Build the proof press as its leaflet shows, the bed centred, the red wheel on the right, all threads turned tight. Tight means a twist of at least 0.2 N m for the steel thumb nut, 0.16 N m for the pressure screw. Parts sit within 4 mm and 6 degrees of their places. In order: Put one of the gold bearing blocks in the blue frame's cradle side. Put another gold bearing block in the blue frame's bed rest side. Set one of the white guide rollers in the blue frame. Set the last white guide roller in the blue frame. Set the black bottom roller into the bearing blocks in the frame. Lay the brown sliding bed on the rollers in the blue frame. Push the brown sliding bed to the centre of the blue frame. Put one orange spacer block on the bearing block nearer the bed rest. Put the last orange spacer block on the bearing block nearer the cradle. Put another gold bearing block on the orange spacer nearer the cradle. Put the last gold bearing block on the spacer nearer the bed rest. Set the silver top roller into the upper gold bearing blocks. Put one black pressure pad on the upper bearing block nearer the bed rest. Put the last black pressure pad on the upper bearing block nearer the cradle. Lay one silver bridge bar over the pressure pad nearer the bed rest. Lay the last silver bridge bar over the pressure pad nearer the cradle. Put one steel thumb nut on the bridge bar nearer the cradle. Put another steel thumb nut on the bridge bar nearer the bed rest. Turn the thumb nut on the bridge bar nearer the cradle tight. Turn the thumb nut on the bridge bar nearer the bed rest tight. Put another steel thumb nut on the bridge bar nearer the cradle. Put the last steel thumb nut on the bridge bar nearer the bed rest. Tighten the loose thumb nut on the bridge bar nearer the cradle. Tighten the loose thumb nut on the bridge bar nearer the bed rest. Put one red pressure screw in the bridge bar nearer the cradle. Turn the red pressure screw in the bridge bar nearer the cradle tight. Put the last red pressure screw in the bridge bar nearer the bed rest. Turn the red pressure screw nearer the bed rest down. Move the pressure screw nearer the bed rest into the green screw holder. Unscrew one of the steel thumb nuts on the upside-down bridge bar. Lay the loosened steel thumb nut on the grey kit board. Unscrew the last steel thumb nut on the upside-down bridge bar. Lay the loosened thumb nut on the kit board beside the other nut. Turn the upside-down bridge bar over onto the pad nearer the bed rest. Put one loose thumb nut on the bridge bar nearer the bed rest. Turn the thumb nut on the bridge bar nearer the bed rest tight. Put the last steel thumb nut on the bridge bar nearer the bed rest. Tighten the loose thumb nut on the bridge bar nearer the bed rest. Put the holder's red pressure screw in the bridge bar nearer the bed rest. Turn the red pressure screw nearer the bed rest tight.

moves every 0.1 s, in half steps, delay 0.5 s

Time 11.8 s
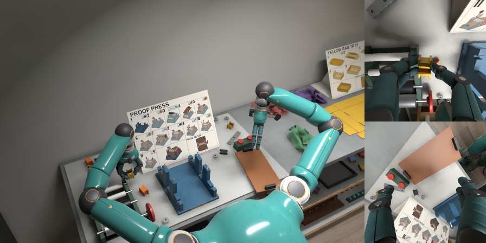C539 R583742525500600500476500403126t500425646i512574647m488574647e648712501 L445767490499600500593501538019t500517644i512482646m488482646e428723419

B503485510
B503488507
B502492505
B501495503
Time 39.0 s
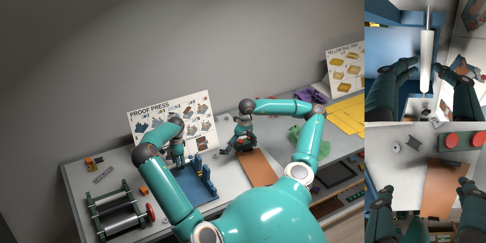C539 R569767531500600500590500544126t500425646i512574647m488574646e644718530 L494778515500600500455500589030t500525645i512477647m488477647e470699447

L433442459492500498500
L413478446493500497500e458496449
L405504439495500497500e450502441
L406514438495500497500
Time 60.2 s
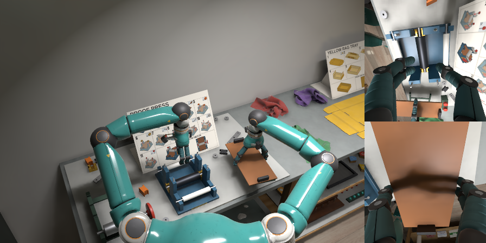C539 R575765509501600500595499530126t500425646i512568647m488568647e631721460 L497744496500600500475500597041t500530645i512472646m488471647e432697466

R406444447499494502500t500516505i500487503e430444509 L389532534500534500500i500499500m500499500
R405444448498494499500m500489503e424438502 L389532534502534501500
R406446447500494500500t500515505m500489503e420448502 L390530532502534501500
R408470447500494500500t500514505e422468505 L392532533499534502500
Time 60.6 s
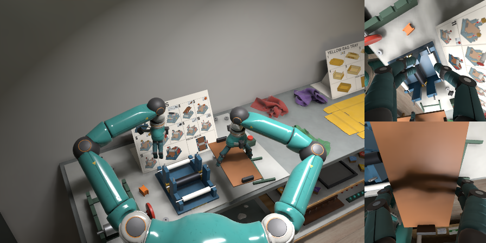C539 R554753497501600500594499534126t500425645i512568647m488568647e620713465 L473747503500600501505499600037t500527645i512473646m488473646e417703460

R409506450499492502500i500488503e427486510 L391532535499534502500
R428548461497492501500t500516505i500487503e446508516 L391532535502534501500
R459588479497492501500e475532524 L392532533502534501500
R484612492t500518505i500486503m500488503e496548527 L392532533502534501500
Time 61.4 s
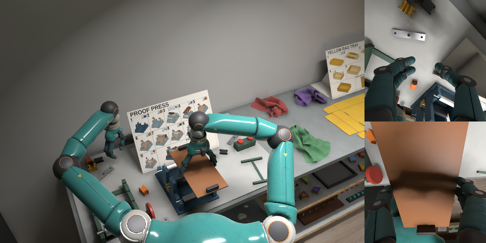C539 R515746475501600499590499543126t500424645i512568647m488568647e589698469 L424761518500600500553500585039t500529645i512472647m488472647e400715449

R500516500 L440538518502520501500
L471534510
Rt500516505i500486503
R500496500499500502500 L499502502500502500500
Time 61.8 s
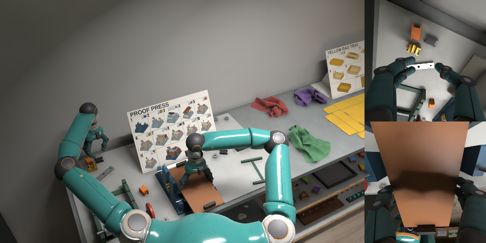C539 R514770475502600499589499545126t500425645i512568647m488568647e588709475 L399768525500600499573500569039t500529645i512472647m488472647e399719451

hold
hold
hold
hold
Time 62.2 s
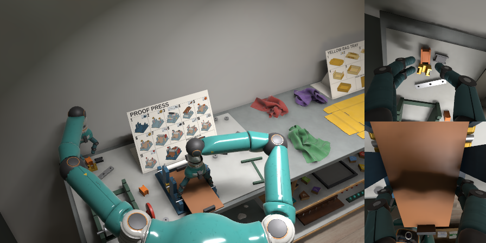C539 R515774475502600499590499545126t500425645i512568647m488568647e588714477 L388775528500600500580500560039t500529645i512472647m488472647e402724455

hold
L502498501
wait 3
R503506504501500503500t500508503i500493502m500494502 L501522498
R503510508500498504500t500501500i500500501m500500501 L499546497499498502500t500496500i500504500m500505500
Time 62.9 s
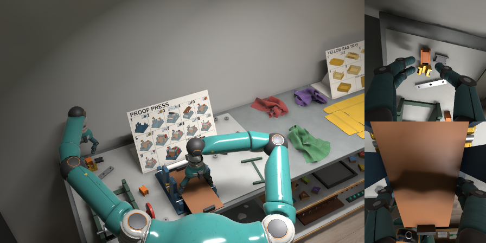C539 R514774475501600499590500545126t500425645i512568647m488568647e589714477 L388775528500600500581500559039t500529645i512472647m488472647e402724456

R503506508t500499500i500502500m500502500 L499550497t500488500i500512500m500512500
Rt500497499i500502500m500502500 L501540498t500488500i500512500m500512500
Rt500496498i500503500m500503500 L498522499t500498500i500501500m500502500
Rt500493495i500510496m500509496 L498506499t500492497i500506498m500507498
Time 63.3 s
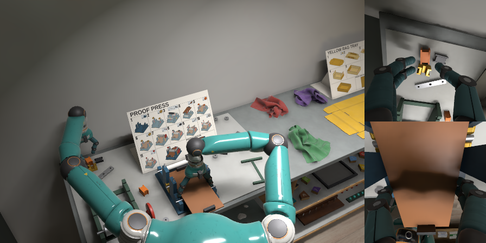C539 R515774475500600499590500545126t500424645i512568647m488568647e589714477 L388777528500600500581500559039t500529645i512472647m488472647e401724455

Rt500496497i500509496m500509496 L500500500t500481491i500514494m500514494
Rm500507496 L500494500t500472486i500522491m500522491
Lm500522490
Li500522491m500523490
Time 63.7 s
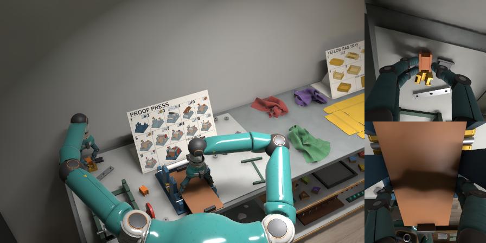C539 R515775476499600499589502545126t500422644i512571647m488571647e590715477 L388785528499600500580501560022t500520646i512481647m488481647e400727455

Lt500474487
hold
R502500501
R516492508503500499500
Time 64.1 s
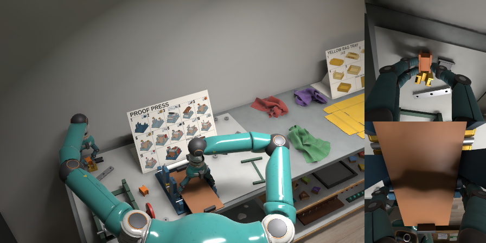C539 R515775476499600499589501545126t500418641i512580643m488580643e590715477 L388784528499600500580501560019t500518644i512481646m488482646e400727455

R537486520
R564490542501502498500
R575496562
R537500586
R490500601e470512512
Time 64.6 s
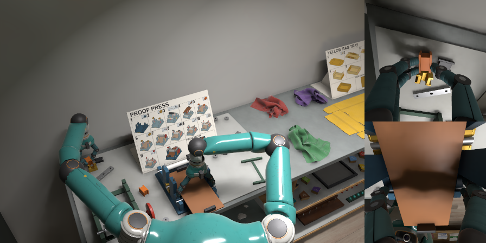C539 R516775476499600499589501545126t500418641i512580643m488580643e590715477 L388784528499600500580501560019t500518644i512482646m488482646e400727455

R464500596e444504516
R460498581
R470500559
R479502541
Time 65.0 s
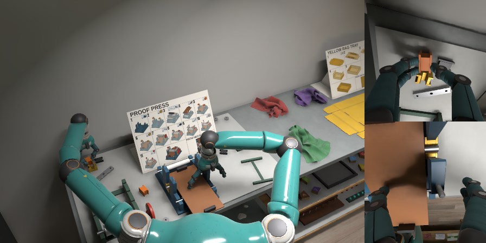C539 R528773487500600500590500544126t500418641i512580643m488580643e601716475 L388784528499600500580501560019t500518644i512482646m488482646e400727455

R482500534
R483500532
R483500532
R483500532
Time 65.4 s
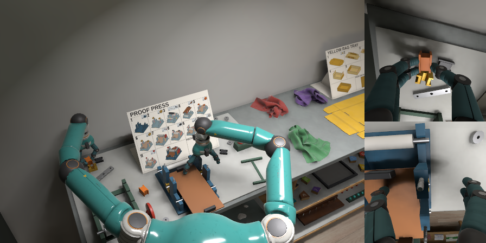C539 R522773507500600499590500545126t500418641i512580643m488580643e592718478 L388784528499600500580501560019t500518644i512482646m488482646e400727455

R483500532t500501501
R483500532
R484500530
R486500529
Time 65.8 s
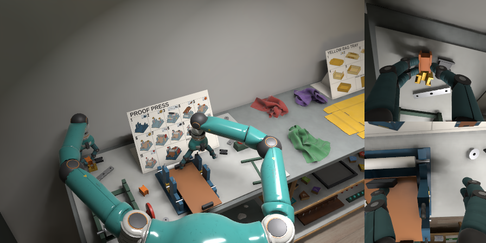C539 R518773514500600500589500545126t500418641i512580643m488580643e585720479 L388784528499600500580501560019t500518644i512482646m488482646e400727455

R489500524
R492500516
R494500513
R493500510500500500500
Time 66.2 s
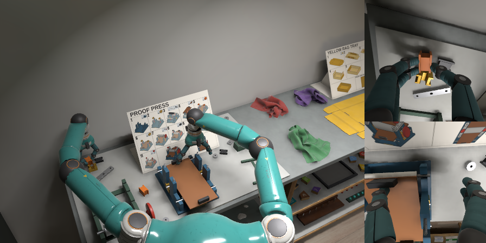C539 R514773521500600500589500545126t500418642i512580643m488580643e577721479 L388784528499600500580501560019t500518644i512482646m488482646e400727455

R497500507
R499498502
R503482493t500500499
R507464486
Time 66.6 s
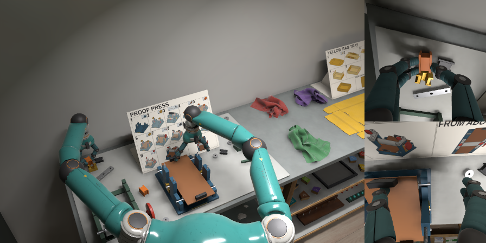C539 R512773526500600500589500545126t500418642i512580643m488580643e571722479 L388784528499600500580501560019t500518644i512482646m488482646e400727455

R507450486
R504444491t500499500
R502462496
hold
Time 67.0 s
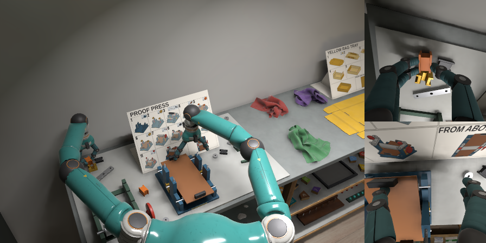C539 R512773527500600500589500545126t500418642i512580643m488580643e569722479 L388784528499600500580501560019t500518644i512482646m488482646e400727455

hold
hold
R522482506 L500464500
R551468513t500505503i500496502m500497502 L505426498501502498500
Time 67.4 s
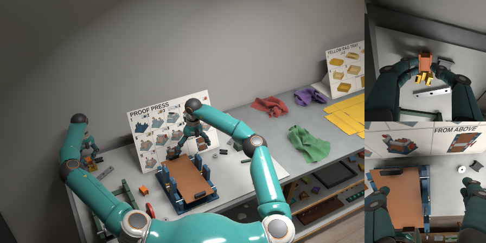C539 R513762525500600500589500545126t500418641i512580643m488580643e570717478 L388784528499600500580501560019t500518644i512482646m488482646e400727455

R585478522t500513504i500489504m500489504 L527406495500504496500
R609498527i500489504m500489504 L548406492500504496500e509462495
R618504531t500509502i500491502m500490502 L572422488500504496500e503462488
R618504531t500502501i500487501m500488501 L591444481500504496500
R614504530t500501500i500488500m500488500 L604466476500504496500
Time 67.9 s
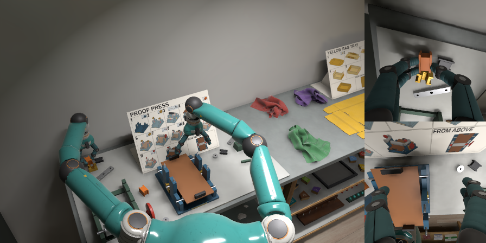C539 R515760525500600500589500545126t500418641i512580643m488580643e571715478 L388782528499600500580501560019t500518644i512482646m488482646e401726455

R606504528t500504500i500489500m500488500 L610480477500504496500
R581504521t500509500i500489500m500489500 L612488478498504495500
R551502513t500510500i500489500m500488500 L612490478498504495500
R523500507t500509500i500489500m500488500 L611490475e514486509
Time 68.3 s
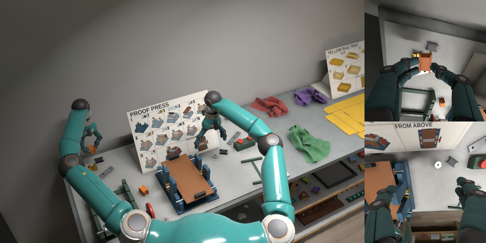C539 R537758531500600500589500545123t500430645i512570647m488570646e587715477 L398762526503600500582498557019t500518644i512482646m488482646e402718453

Rt500509500i500489500m500488500 L610490477500504496500e518484513
R500500500500500500500t500509499i500489500m500488500 L612490478500504496500e522488519
Rt500509499i500488500m500488500 L612490478498504495500e526488524
Rt500509500i500488500m500488500 L612490478500504496500e532486526
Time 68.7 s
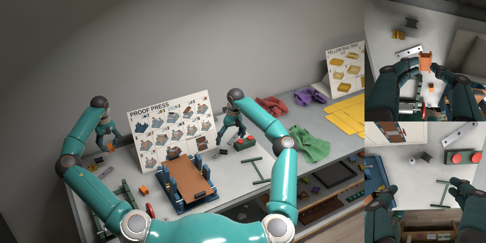C539 R559759537500600500589500545103t500435646i512556647m488555647e599716476 L422757521505600500584495555019t500518644i512482646m488482646e401716451

R498500499t500510500i500489500m500495500 L612488478500504496500e537486529
Rt500510500i500495500m500495500 L611488475500504496500e541486530
Rt500510500i500496500m500496500 L611490475500504496500e546486533
Rt500512500 L612490478500502496500e553482532
